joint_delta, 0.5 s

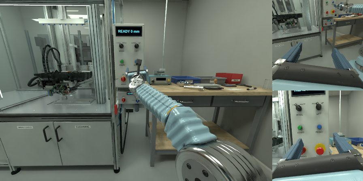R joints 51 -17 32 90 48 -24 109, 468 -513 1098, 69 -64 35, -71 -69 14, 94. L joints 2 -17 -30 103 60 90 67, 367 310 883, 48 -87 -7, -86 -45 -26, 94. Torso joints 159. Camera 36 -67 1114, 68 -70 -24, -72 -70 0

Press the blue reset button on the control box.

R513490504514492501523500 L500500499502500500499500
